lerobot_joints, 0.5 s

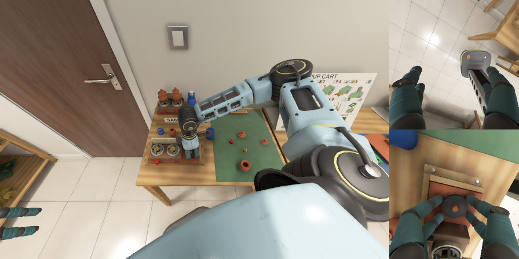R joints 93 46 -115 119 -98 70 87, 376 -152 54, -3 0 -100, -97 23 3, 41, tips 19 -28 131, 19 29 131, -19 30 131, -19 -28 130. L joints 141 99 -117 139 -76 110 -45, 292 331 258, 0 0 -100, 0 -100 0, 112, tips 19 66 131, 19 -66 131, -19 -66 131, -19 66 131. Torso joints 703. Base. Head -28 53. Camera 118 -34 593, 53 -29 -80, -47 -88 0
{"right_j1.pos": 92.9, "right_j2.pos": 46.3, "right_j3.pos": -115.1, "right_j4.pos": 119.5, "right_j5.pos": -98.4, "right_j6.pos": 69.6, "right_j7.pos": 87.4, "right_grip.pos": 37, "right_thumb_x.pos": 18.8, "right_thumb_y.pos": -28.4, "right_thumb_z.pos": 130.7, "right_index_x.pos": 18.6, "right_index_y.pos": 29.2, "right_index_z.pos": 131.0, "right_middle_x.pos": -18.6, "right_middle_y.pos": 30.3, "right_middle_z.pos": 131.0, "right_ring_x.pos": -18.6, "right_ring_y.pos": -27.5, "right_ring_z.pos": 130.4, "left_j1.pos": 140.8, "left_j2.pos": 98.5, "left_j3.pos": -117.2, "left_j4.pos": 139.4, "left_j5.pos": -76.3, "left_j6.pos": 110.0, "left_j7.pos": -44.9, "left_grip.pos": 100, "left_thumb_x.pos": 18.6, "left_thumb_y.pos": 66.1, "left_thumb_z.pos": 131.0, "left_index_x.pos": 18.6, "left_index_y.pos": -66.1, "left_index_z.pos": 131.0, "left_middle_x.pos": -18.6, "left_middle_y.pos": -66.1, "left_middle_z.pos": 131.0, "left_ring_x.pos": -18.6, "left_ring_y.pos": 66.1, "left_ring_z.pos": 131.0, "t1.pos": 703.0, "forward.pos": 0.0, "left.pos": 0.0, "turn_left.pos": 0.0, "pan.pos": -28.1, "tilt.pos": 52.6}

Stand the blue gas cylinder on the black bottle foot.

{"right_j1.pos": 101.0, "right_j2.pos": 56.3, "right_j3.pos": -113.3, "right_j4.pos": 119.4, "right_j5.pos": -90.2, "right_j6.pos": 76.7, "right_j7.pos": 75.2, "right_grip.pos": 45, "right_thumb_x.pos": 18.9, "right_thumb_y.pos": -33.1, "right_thumb_z.pos": 131.4, "right_index_x.pos": 18.6, "right_index_y.pos": 33.2, "right_index_z.pos": 131.0, "right_middle_x.pos": -18.6, "right_middle_y.pos": 33.3, "right_middle_z.pos": 131.0, "right_ring_x.pos": -18.6, "right_ring_y.pos": -32.9, "right_ring_z.pos": 130.6, "left_j1.pos": 140.6, "left_j2.pos": 98.7, "left_j3.pos": -117.4, "left_j4.pos": 139.5, "left_j5.pos": -76.6, "left_j6.pos": 109.9, "left_j7.pos": -45.0, "left_grip.pos": 100, "left_thumb_x.pos": 18.6, "left_thumb_y.pos": 66.1, "left_thumb_z.pos": 131.0, "left_index_x.pos": 18.6, "left_index_y.pos": -66.1, "left_index_z.pos": 131.0, "left_middle_x.pos": -18.6, "left_middle_y.pos": -66.1, "left_middle_z.pos": 131.0, "left_ring_x.pos": -18.6, "left_ring_y.pos": 66.1, "left_ring_z.pos": 131.0, "t1.pos": 704.7, "forward.pos": -0.1, "left.pos": 0.0, "turn_left.pos": 0.0, "pan.pos": -28.1, "tilt.pos": 52.6}
